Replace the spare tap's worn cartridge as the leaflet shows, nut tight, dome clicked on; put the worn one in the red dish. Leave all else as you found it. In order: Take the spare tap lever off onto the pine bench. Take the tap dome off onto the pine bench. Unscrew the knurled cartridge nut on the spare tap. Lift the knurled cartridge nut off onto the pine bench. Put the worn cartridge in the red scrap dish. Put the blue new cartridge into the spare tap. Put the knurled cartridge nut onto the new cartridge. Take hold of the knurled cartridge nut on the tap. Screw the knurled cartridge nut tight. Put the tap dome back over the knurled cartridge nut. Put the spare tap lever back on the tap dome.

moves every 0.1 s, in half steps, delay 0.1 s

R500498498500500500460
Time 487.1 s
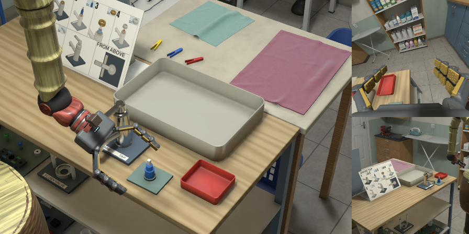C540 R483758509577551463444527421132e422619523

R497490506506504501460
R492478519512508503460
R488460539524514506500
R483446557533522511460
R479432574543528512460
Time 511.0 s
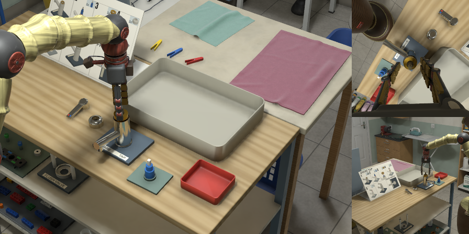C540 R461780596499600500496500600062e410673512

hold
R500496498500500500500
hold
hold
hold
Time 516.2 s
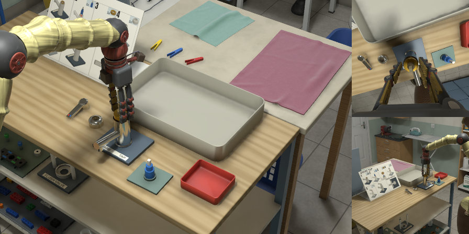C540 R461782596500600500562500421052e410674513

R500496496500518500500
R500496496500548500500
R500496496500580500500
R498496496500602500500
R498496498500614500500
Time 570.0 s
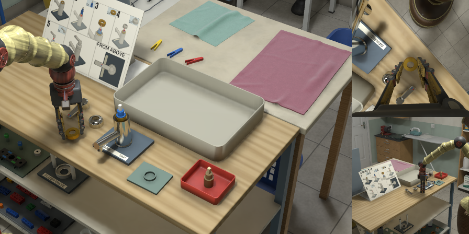C540 R420806603500600500403500477042e397678519

R543392490500464500500
R551392489500460500500
R555394489500460500500
R559400487498460500500
R565412488498460498500
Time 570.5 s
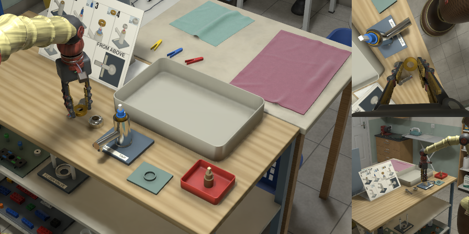C540 R430780601499600501415500448042e398672508

R578436485500460498500
R590460482500460500500
R598484479500460500500
R596498479500462498500
R570522484500468498500
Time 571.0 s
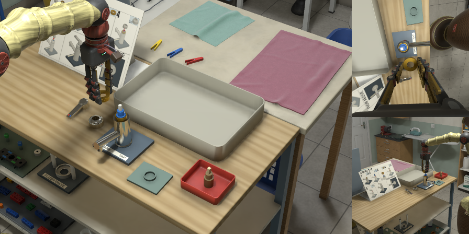C540 R451766598499600500438499421042e404671508

R539540490500474498500
R514548495500482498500
R504538496500490498500
R498520496
R498506496
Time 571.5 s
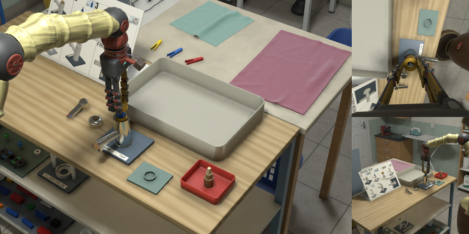C540 R461775596500600500455500411042e409674511

hold
hold
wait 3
R500498496
R500502496
R498506496
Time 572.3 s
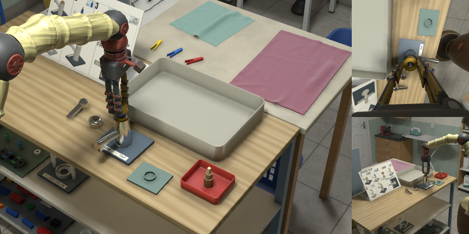C540 R461776596500600500456500410042e409674511

R498508498
R500508498
R500508498
R500508496
R500506496
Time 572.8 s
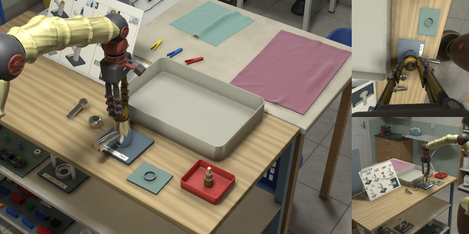C540 R461779596500600500456500410042e410675512

R500506498
R500508498
R498506498
hold
hold
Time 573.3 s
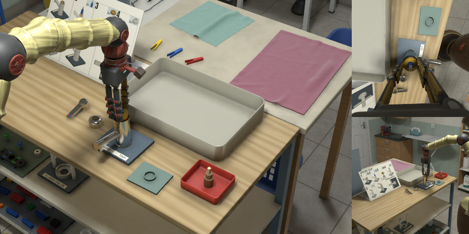C540 R461781596500600500456500410042e410675512

R500502496502528500500
R500502496500562500500
R500502496500590500500
R500502496500604500500
R500502496500612500500
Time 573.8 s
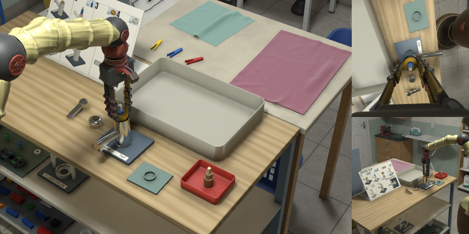C540 R461781596500600500416500446042e410675512

R500502496500612500500
R498502496500612500500
R498502496500612500500
R498502496500614500500
R498502496498614500500
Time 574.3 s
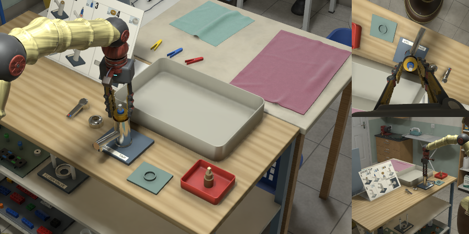C540 R461781596500600500405500530042e410675512

R498502498498612500500
R498502498500612500500
R498502498500614500500
R498502498500614500500
R498502498500612500500
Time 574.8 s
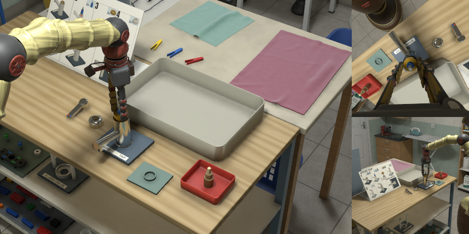C540 R461782596500600500472500596042e410675512

R498502498500612500500
R498502498500612500500
R498502500500614500500
R498502500500614500500
R498502500500612500500
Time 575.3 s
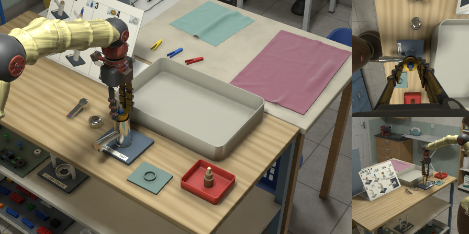C540 R461782596500600500564500577042e410675512

R498502500500612500500
R500502500500610500500
R500502500500600500500
R500502500500584500500
R500502500500552500500
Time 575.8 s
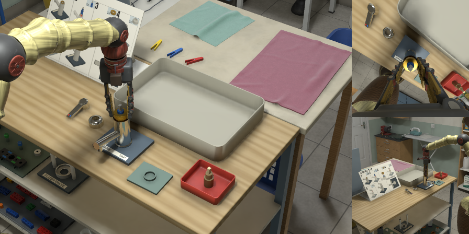C540 R461782596500600500600500496042e410676512

hold
R500502500502504500500
hold
hold
R500496498500500500500
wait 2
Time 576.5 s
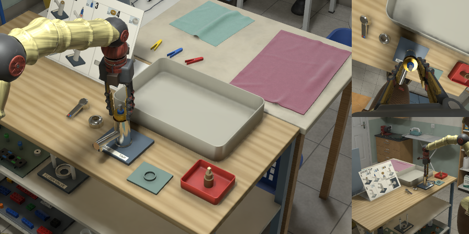C540 R461782596500600499598500481042e410676512

hold
R500496496
hold
hold
hold
R500496496500500500510
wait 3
